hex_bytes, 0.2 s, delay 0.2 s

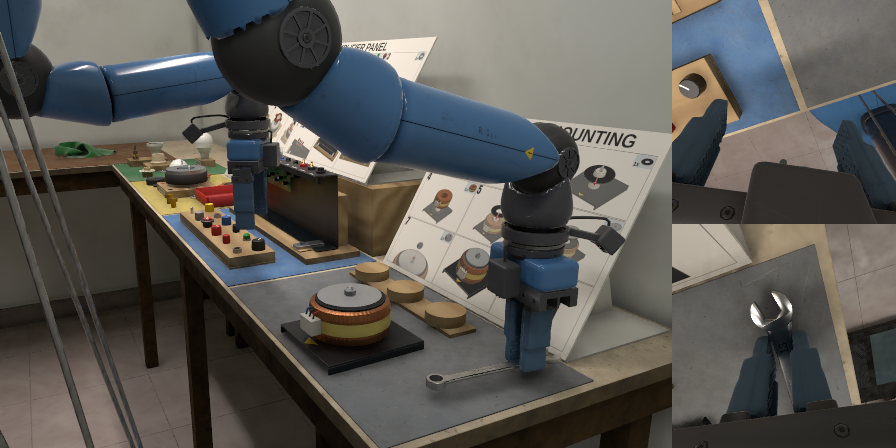R 212 322 631, 0 100 0, 33 0 -95, 17. L -137 236 956, 0 100 0, -8 0 -100, 90. Base. Camera 350, 0 26 97, 100 1 0

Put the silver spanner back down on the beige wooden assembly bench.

803803823800800800F088008008008008008000C3800800800
